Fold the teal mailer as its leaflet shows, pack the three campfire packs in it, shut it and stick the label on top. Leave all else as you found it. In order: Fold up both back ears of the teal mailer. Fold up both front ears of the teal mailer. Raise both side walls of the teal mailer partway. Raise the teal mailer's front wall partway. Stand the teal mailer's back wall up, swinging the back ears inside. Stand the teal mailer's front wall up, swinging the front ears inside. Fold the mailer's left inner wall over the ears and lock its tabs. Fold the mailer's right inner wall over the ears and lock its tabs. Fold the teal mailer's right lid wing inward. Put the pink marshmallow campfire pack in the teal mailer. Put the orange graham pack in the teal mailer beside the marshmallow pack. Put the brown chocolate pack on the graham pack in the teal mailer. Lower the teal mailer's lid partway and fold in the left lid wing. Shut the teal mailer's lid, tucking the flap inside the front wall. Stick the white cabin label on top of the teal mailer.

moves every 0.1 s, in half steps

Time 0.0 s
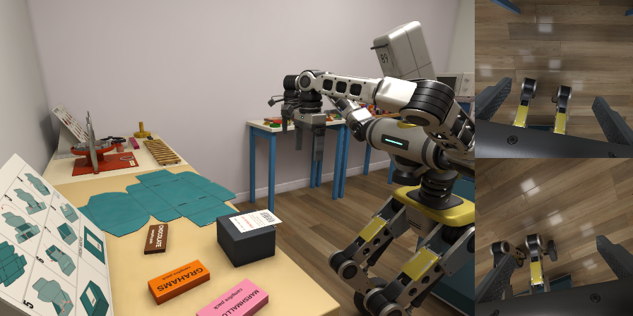C517 R555568537500600500475500597110e605516589 L553565455500600500475500597110e604521406

hold
R500494500 L500494500
R500482500e500482500 L500482500e500482500
R500466500e500464500 L500466500e500464500
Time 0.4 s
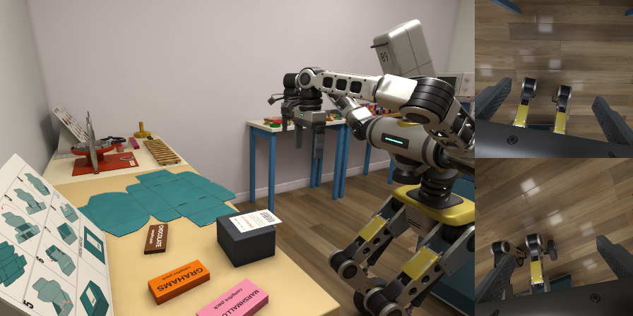C517 R555566537500600500475500597110e605514589 L553562455500600500475500597110e604520406

R500452500e500454500 L500452500e500454500
R500446500e502454498 L500446500e500454502
R500452500e500456498 L500452500e500456502
R500458500e500458500 L500458500e500458500
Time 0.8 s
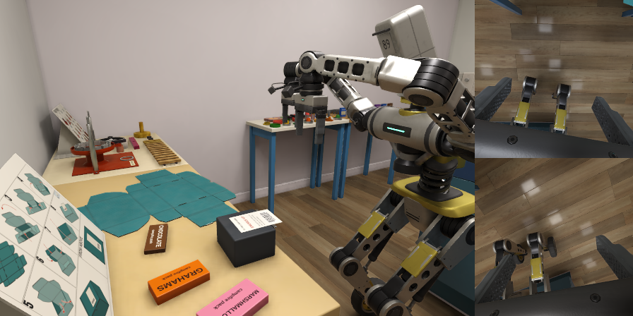C517 R555555537500600500475500597110e605505589 L553551455500600500475500597110e604510406

R500460500e500458500 L500460500e500458500
R500464500e500460502 L500464500e500460498
R500476500e498466502 L500476500e498466496
hold
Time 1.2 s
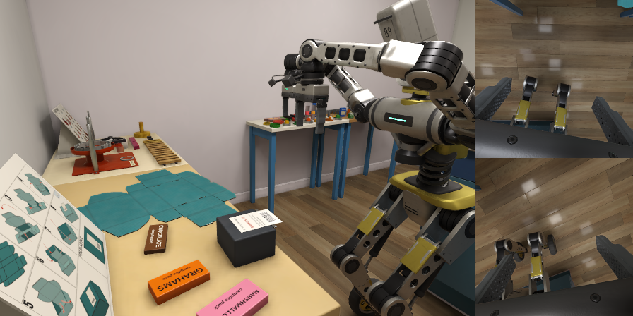C517 R555548537500600500475500597110e605496589 L553545455500600500475500597110e604502406

hold
hold
hold
hold
hold
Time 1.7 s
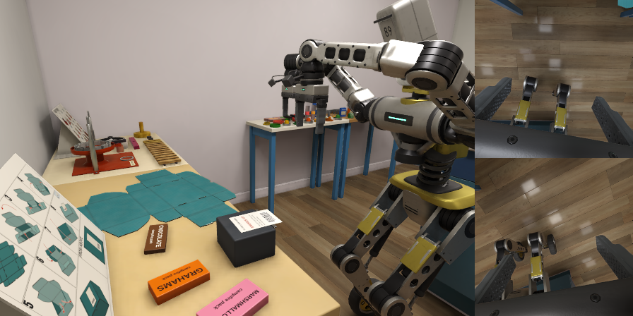C517 R555549537500600500475500597110e605496589 L553545455500600500475500597110e604502406

R500500498498502500500
R500500494494506500500
R500500490488512500500
R500500488482520499500
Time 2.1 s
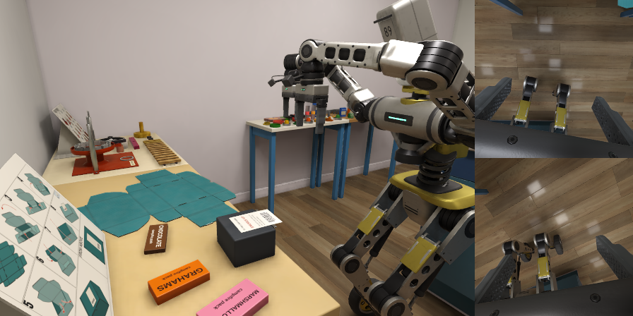C517 R555549536500600494481506598110e605497590 L553545455500600500475500597110e604502406

R500500484476526499500e512510514
R497498476472530497500
R495494472466536495500
R491490468460542493500e513524524
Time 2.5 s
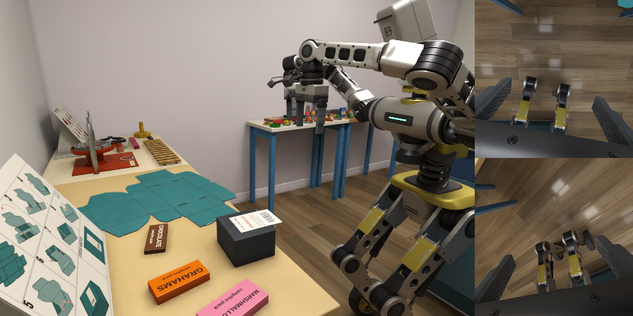C517 R554548530498596472506528596110e608500594 L553545455500600500475500597110e604502406

R491486464456546489500e517524526
R489478462452550485500e515532528
R483470462445554480500e515538530
R477460463439558472500e515542530
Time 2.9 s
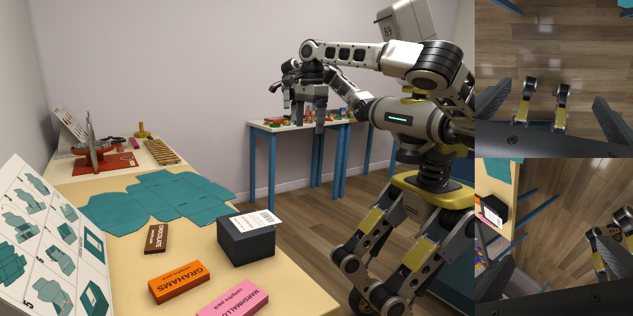C517 R551543522492579440544557569110e611506600 L553545455500600500475500597110e604502406

R473450465433560466500e513546528
R467442471429562458500e513552528
R463434479423560450500e511556526
R456430489418556440500
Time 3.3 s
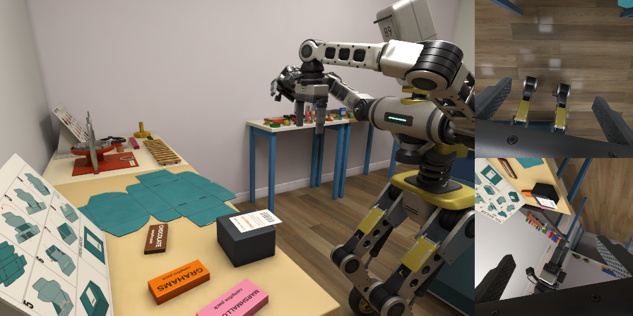C517 R544530517479542412583556507110e614517605 L553545455500600500475500597110e604502406

R450428499414552433500
R442432512410548425500
R439438524406542419500
R433450532401534413500
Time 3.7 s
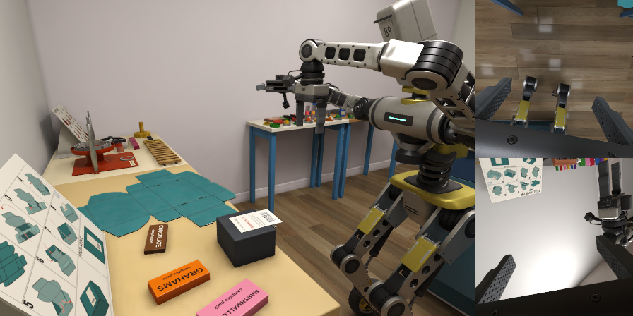C517 R531516520458497409591489459110e613531609 L553545455500600500475500597110e604502406

R429464538397526407500
R425484540397520403500
R425506536395514401500
R427526524395506399500
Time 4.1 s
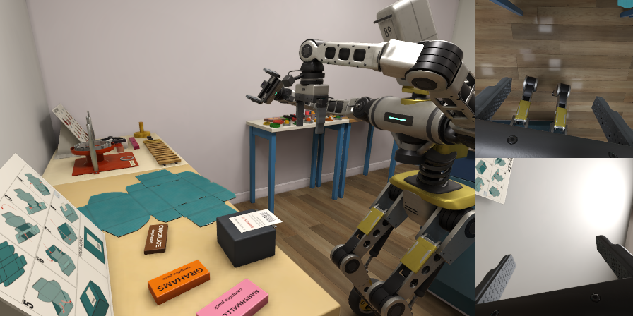C517 R516514528435472430547412491110e609546608 L553545455500600500475500597110e604502406

R428552510395500395500
R434572492397498391500e457560471
R441596472399498385500e453554465
R453614451406500381500e447542460
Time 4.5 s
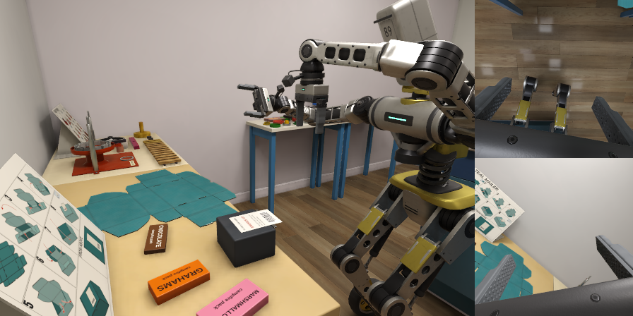C517 R502531525417488446471426560110e600559602 L553545455500600500475500597110e604502406

R466630435420502380500e443534454
R482634431443504384500e443518454
R492628444469506397500e447498460
R497608470493508414500e453480467
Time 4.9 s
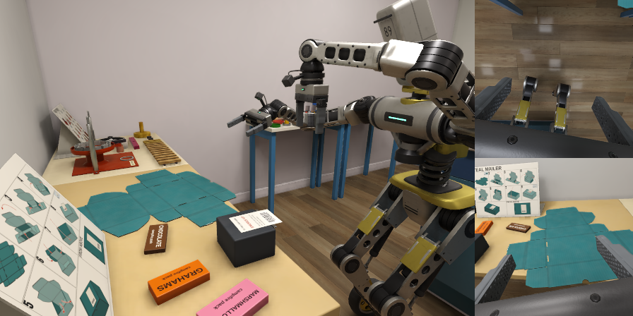C517 R499558512424535446440491579110e588563593 L553545455500600500475500597110e604502406

R502590494510510430500e457470471
R508572506518510439500e461466473
R516560512520510443500e465464475
R524546515522508447500e469460477
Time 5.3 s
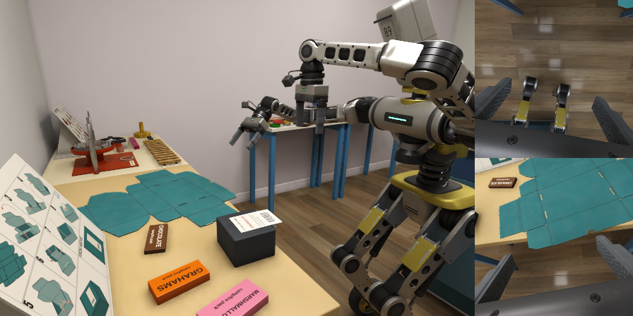C517 R501573513444572458446507584110e580556587 L553545455500600500475500597110e604502406

R531534521525508453500e473458479
R533524525523508457500e477458481
R533514527523510459500e477460477
R533504529523508463500e483462482
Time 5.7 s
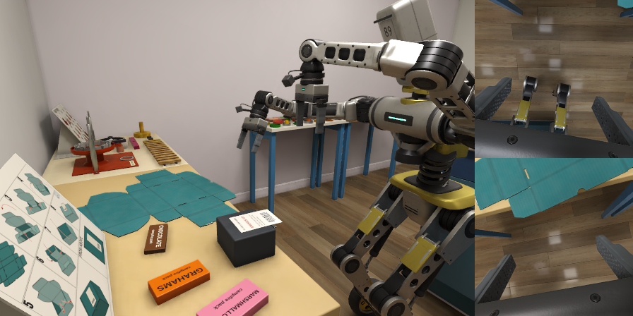C517 R508577518468591475454508588110e574547583 L553545455500600500475500597110e604502406

R535494529521508467500e486460484
R533490531519508471500e488466486
R529484529517508473500e492466484
R527486527517508477500e494468488
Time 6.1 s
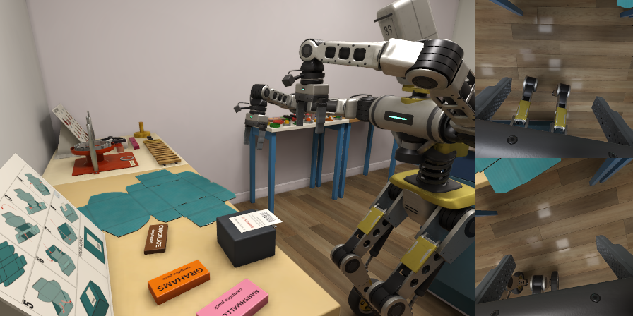C517 R515575525487599489460505592110e572540580 L553545455500600500475500597110e604501406

R525484523515506482500e494472488 L500502500
R521482521512506484500e496476490
R517482518510504486500e498478492
R512486514508504490500
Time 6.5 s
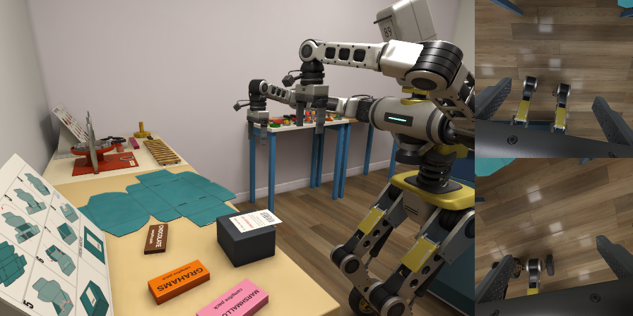C517 R519571529498600498464501593110e571534578 L553545455500600500475500597110e604502406

R508492508506502494500
R506496506
R502498502
hold
hold
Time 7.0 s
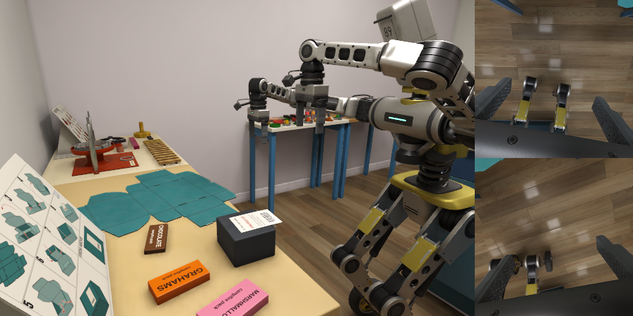C517 R520570530500600500465500594110e571533577 L553545455500600500475500597110e604502406

hold
B502500494
B504500484
B507500473
R500502502 B511500462
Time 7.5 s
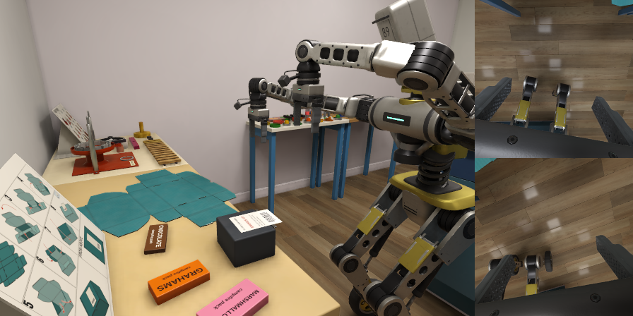C517 R520570535500600500469500595110e574533581 L550545459500600500479500598110e599502408

R500500502 L500500502 B514499452
R500500502500502498500 L498500502 B516499443
R501500504 B518499435
R500500502500500500500 L500500502 B520499429
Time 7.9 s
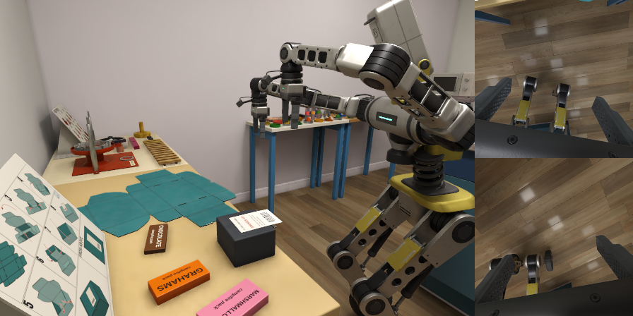C517 R524570557500600500486500599110e583533592 L540545477500600500496500600110e580502418

B521498424
B521498421
B522498420
B522499421
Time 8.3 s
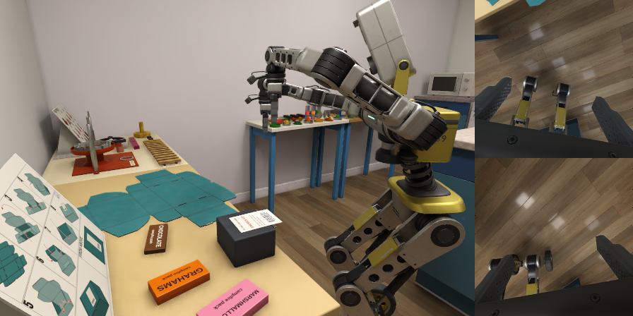C517 R534571585500600500509500600110e601533606 L532545504500600500519500598110e557502437

R500500500 B521499423
B520499426
B519498432
B517499439
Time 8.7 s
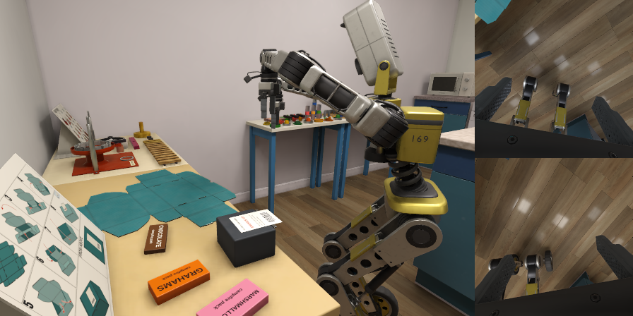C517 R550571609500600500530500595110e620533615 L530545530500600500540500592110e540502460

B514499447
B512500456
R499500499 B509500467
L499500499 B506500478
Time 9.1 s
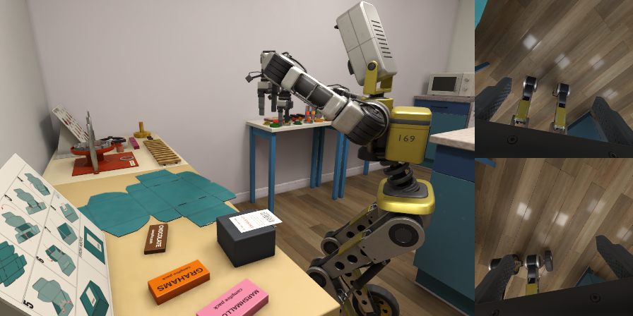C517 R562571622500600500543500590110e632533618 L532545547500600500552500586110e532502475

B503500489
R499498499 L500500497 B505500497
B514500501
L497500500 B526500501
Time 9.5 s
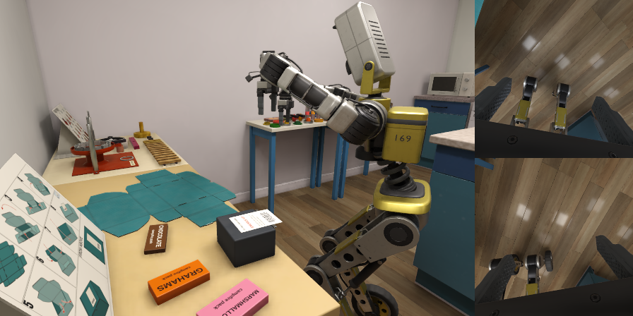C517 R562570624500600500544500590110e631533620 L531545549500600500553500585110e529502478

B539500500
B549500500
B557500500
B562500500
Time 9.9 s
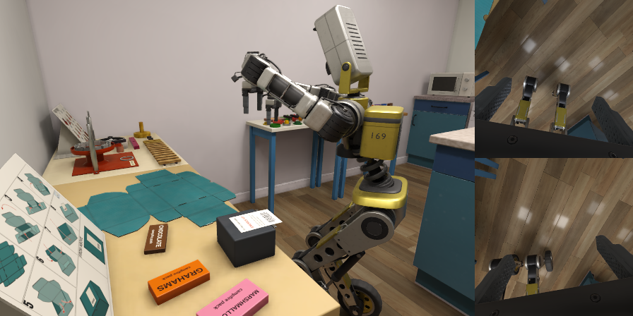C517 R545570635500600500544500590110e615533630 L514545560500600500553500585110e513502489

R500502500 B565500500
B565500501
B563500501
B558500500
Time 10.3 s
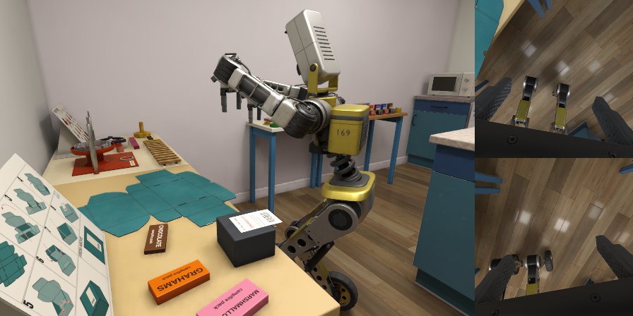C517 R521571650500600500544500590110e591533645 L490545575500600500553500585110e489502503

B551500500
B541500500
B530500500
B518500500
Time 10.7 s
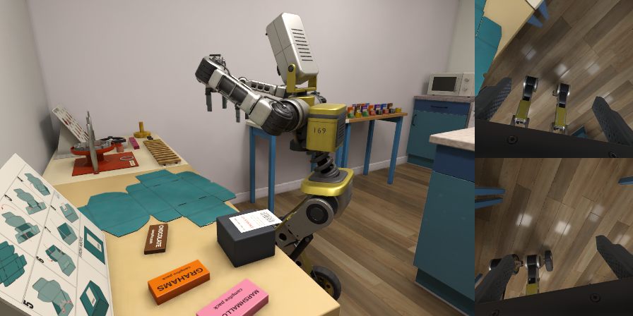C517 R505571660500600500544500590110e575533655 L474545585500600500553500585110e474502513

B507500501
B501500506
B500500514
B502500523
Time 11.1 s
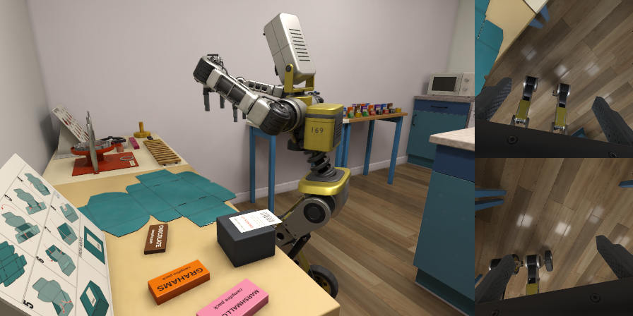C517 R502571659500600500543500590110e571533656 L472545584500600500552500586110e472502512

R497500500 B505500532
R499500499 L499500499 B506500540
B507500548
R499500499 L499500499 B508500555
